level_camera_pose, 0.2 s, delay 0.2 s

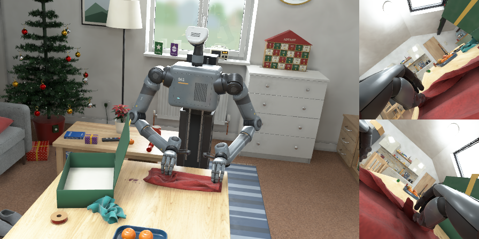R 11 872 1633, -11 74 -67, -13 -68 -73, 7, tips 17 36 123, 25 60 125, 6 60 125, -14 59 121. L 235 865 1580, -12 73 -67, 12 68 72, 7, tips 17 -36 123, 25 -60 125, 6 -60 125, -14 -58 121. Base. Camera 917, 2 34 94, 100 -7 0
R503718658489574433487432427007t500500500i500500500m500500500r500500500 L559716645488573433512568572007t500500500i500500500m500500500r500500500 B500500500

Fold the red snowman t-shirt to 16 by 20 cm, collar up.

R503717659489574433488432427028t500489501i501509500m500509500r499510501 L559715646488573433512568572028t500512501i501491500m500491500r499489500
